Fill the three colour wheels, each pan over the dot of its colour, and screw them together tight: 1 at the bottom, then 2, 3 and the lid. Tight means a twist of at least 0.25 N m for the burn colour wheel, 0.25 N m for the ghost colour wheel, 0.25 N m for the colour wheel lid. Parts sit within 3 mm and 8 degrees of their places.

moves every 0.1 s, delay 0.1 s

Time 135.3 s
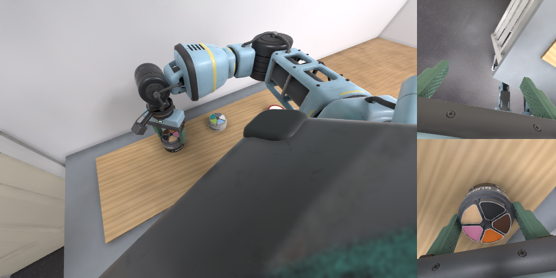C555 R473601322499600500407499536077e545544348 L408565213500600500569500572110e406507136 E454554

R501507500500532499500
R501508500500523500510
R501507499500513500500
R500504500500505500500
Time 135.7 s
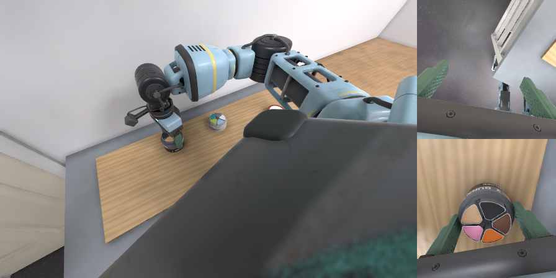C555 R473602322500600500433499574084e546545348 L408566213500600500569500572110e406507136 E454554

R499498500
R500495500
R500494500500488500500
R500495500500472500500
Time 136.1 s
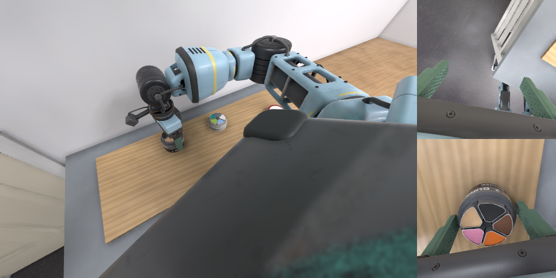C555 R473602321500600500436500577087e546545348 L408565213500600500569500572110e406507136 E454554

R500497500500463500500
R500499500500461500500
R500500500500463499500
R500501500500473499500
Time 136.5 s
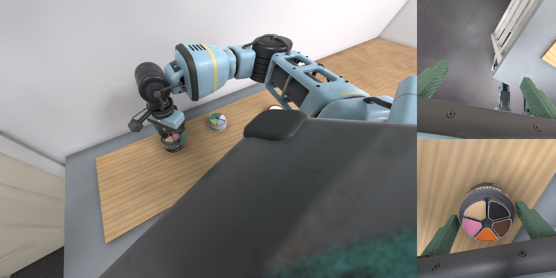C555 R473600321499600500407499538087e546545348 L408565213500600500569500572110e406507136 E454554

R500500500500484500481
R500500500500492500500
hold
R500501500
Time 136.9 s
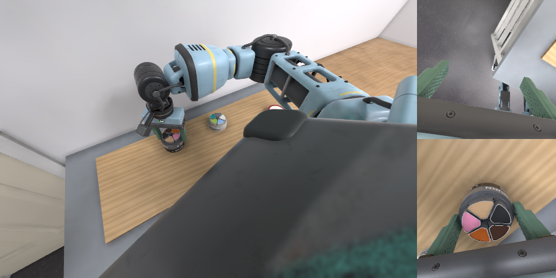C555 R473600321500600500400500509077e546545347 L408565213500600500569500572110e406507136 E454554

R500503500
R500506500
R500507500
R500508500
R500508500500503500500
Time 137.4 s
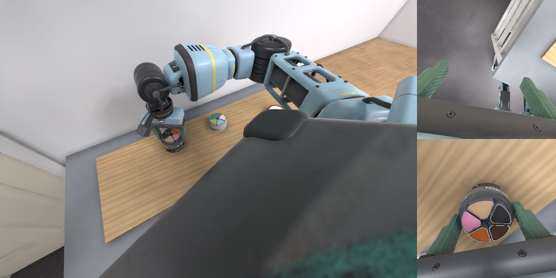C555 R473600322500600501400500509077e545545348 L408566213500600500569500572110e406507136 E454554

R500508500500512500500
R500507500500521500500
R500507500500525500500
R500507500500526500500
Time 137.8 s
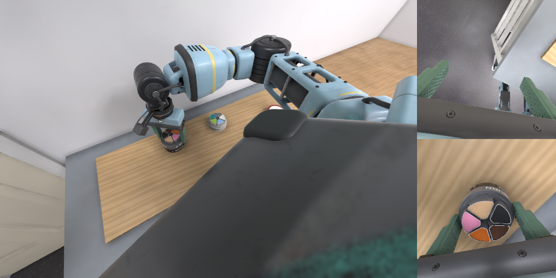C555 R473600321500600500403500525077e545546348 L408566213500600500569500572110e406507136 E454554

R500507500500526500500
R500507500500524500500
R500507500500518500500
R500507500500512500500
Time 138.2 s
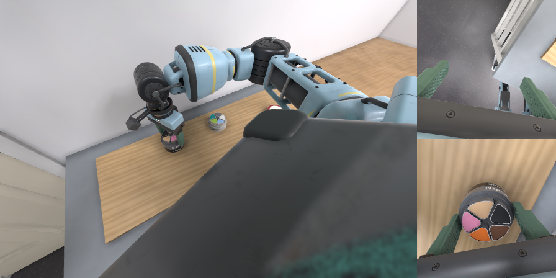C555 R473600321500600500418500557077e545547347 L408566213500600500569500572110e406507136 E454554

R500507500500507500500
hold
hold
R500502500500500500500
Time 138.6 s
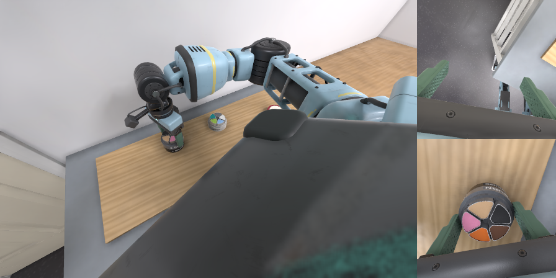C555 R473600321500600500424500565077e545547347 L408565213500600500569500572110e406507136 E454554

R500503500500501500519
hold
hold
hold
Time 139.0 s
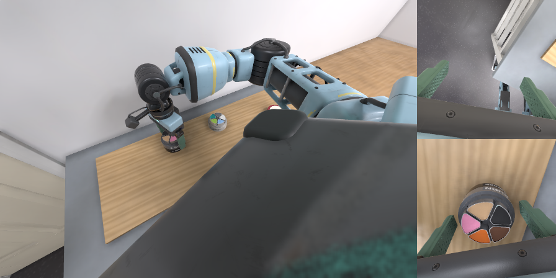C555 R473601321500600500424500565096e546547347 L408565213500600500569500572110e406507136 E454554

hold
hold
R500492500
R500483500
R500475500
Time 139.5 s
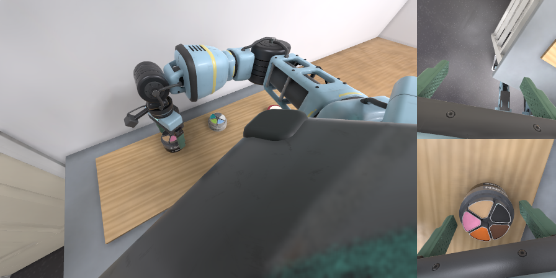C555 R473598321500600500424500565096e546546347 L408565213500600500569500572110e406507136 E454554

R501473500
R508480505500497500500
R517488510500494500500
R532495519500489500500
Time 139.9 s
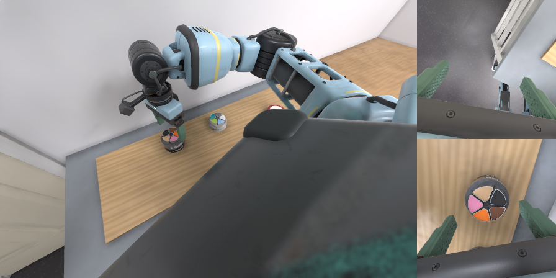C555 R476589323500600500422500563096e547542348 L408566213500600500569500572110e406507136 E454554

R544499526500484500500
R551503530499482500500
R552506530499482500500e559498494
R551509530500482500500
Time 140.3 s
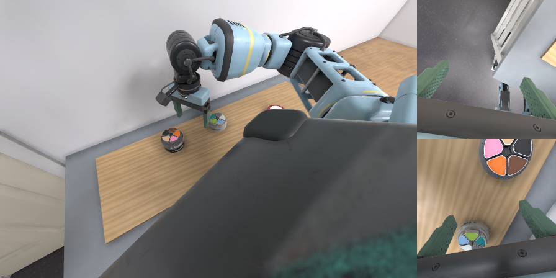C555 R495589334500600500410500543096e567542349 L408566213500600500569500572110e406507136 E454554

R548511528500483500500
R537510521500487500500
R524506515500492500500
R511504507500496499500
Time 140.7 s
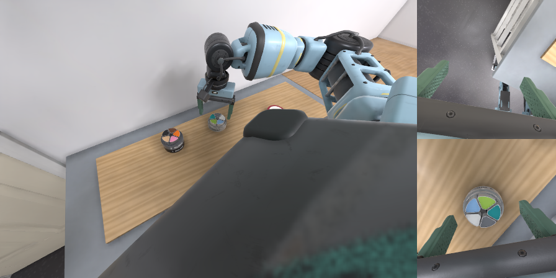C555 R512594345499600500402499522096e589543344 L408566213500600500569500572110e406507136 E454554

hold
hold
hold
R500508501
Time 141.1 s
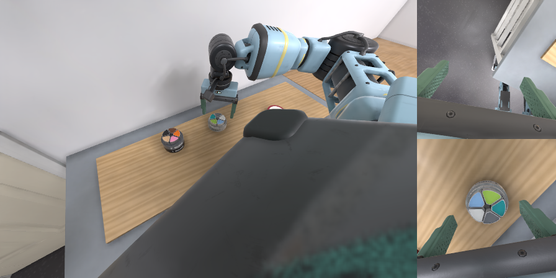C555 R514595346500600500402500520096e591543343 L408566213500600500569500572110e406507136 E454554

R500517502501500501500
R500522501
R500522500
R500519500
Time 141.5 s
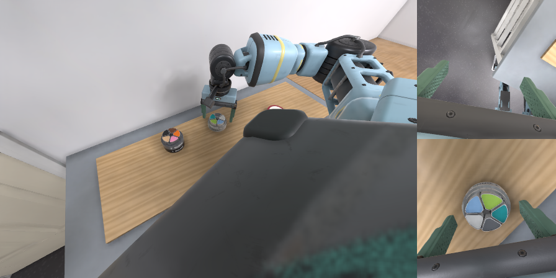C555 R514602346499600500402499520096e592544343 L408566213500600500569500572110e406507136 E454554

R500513500
R500507500
hold
hold
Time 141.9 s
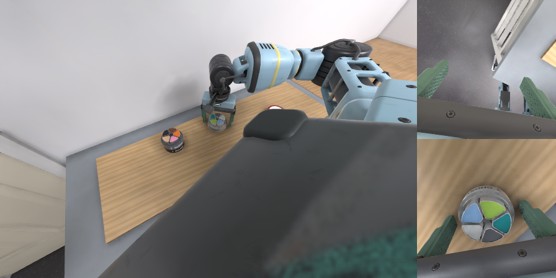C555 R514607346499600501402499520096e591546343 L408566213500600500569500572110e406507136 E454554

R500500500500500500472
hold
hold
hold
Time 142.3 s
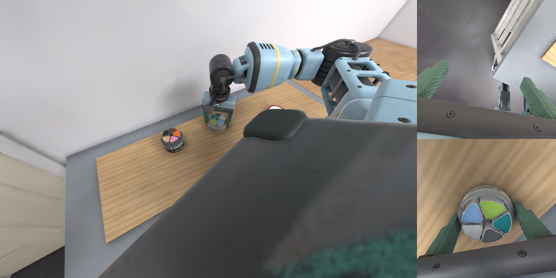C555 R514607346499600501402499520077e592546342 L408566213500600500569500572110e406507136 E454554

hold
hold
R500485500
R500469500
R499455500
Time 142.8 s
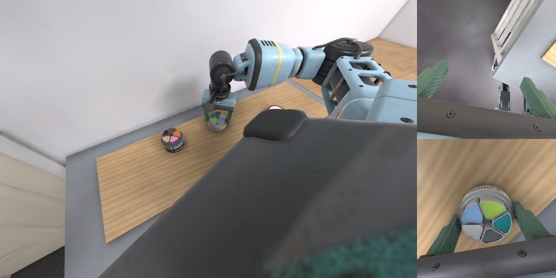C555 R514602346499600501402499520077e592546342 L408566213500600500569500572110e406507136 E454554

R499448500e498484502
R498456499500495499500
R496470498500489499500
R493485497500479500500
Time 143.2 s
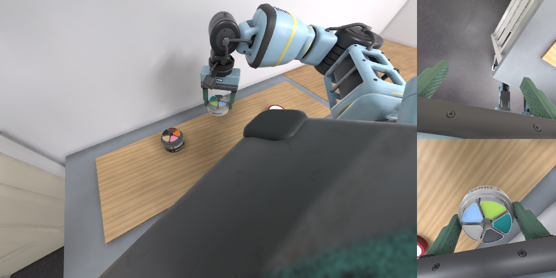C555 R514583346500600501401499515077e591539343 L408565213500600500569500572110e406507136 E454554

R490496495499469500500
R488501493499459500500
R485500491500453501500
R484500491500449501500e484500505
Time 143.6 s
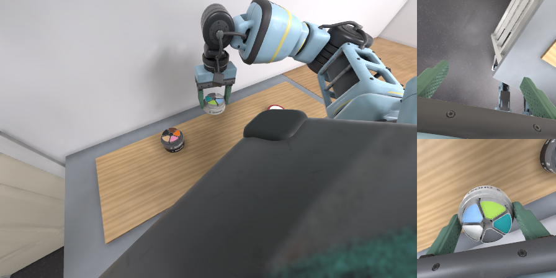C555 R509580343499600500407499464077e586539345 L408565213500600500569500572110e406507136 E454554

R485500491500448500500e484497504
R485499491500449500500
R484500491500449501500
R485502490499448500500
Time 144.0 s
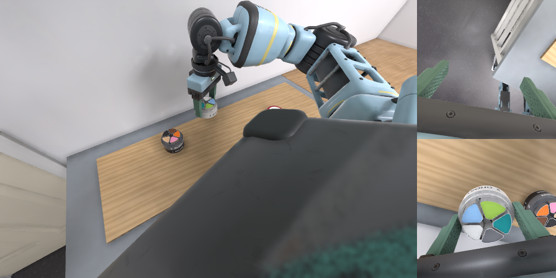C555 R502582340499600500458500409077e579540347 L408567213500600500569500572110e406507136 E454554

R485499491500448500500
R484499491500449500500e484499504
R484500491500448500500e482498503
R485499491499448500500e482499502
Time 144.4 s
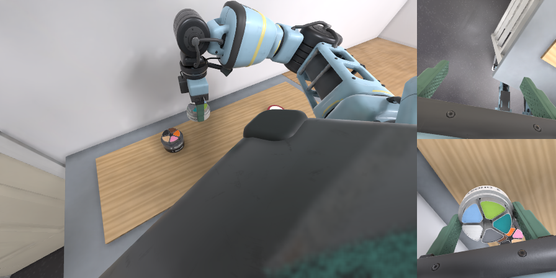C555 R496580335500600500535500406077e572539348 L409565213500600500569500572110e406506136 E454554

R484499492499448501500
R485501491499448501500
R485500491500449501500
R485500491500448500500
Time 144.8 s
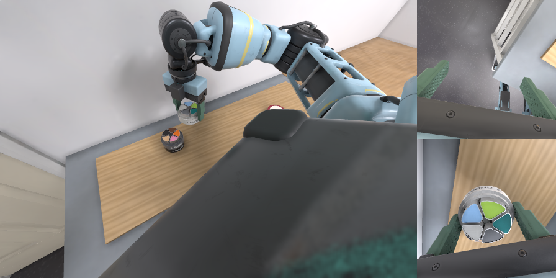C555 R489580331500600499591500458077e564540349 L408566213500600500569500572110e406507136 E454554

R484500491500448500500e481499500
R484500491500449500500e483498500
R485499491500448501500e483499499
R485499491500448500500e483501499
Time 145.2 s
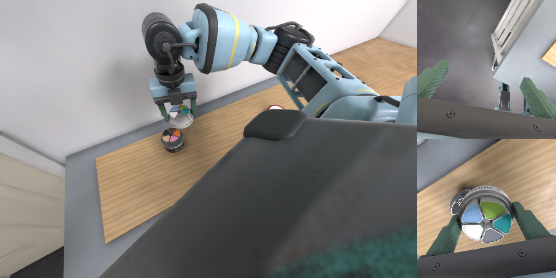C555 R482581327500600500594500534077e556540349 L409565213500600500569500572110e406507136 E454554

R484500491500448500500e481500498
R484501491500448500500
R485501492499450501500
R487503493499456500500
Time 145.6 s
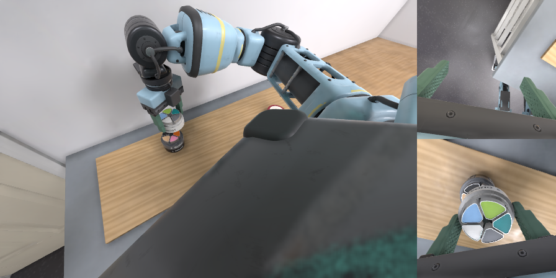C555 R476581324500600500542500591077e548541348 L408566213500600500569500572110e406507136 E454554

R490503493500463500500
R493503495500474500500
R495502497500485500500
R498501499500493500500
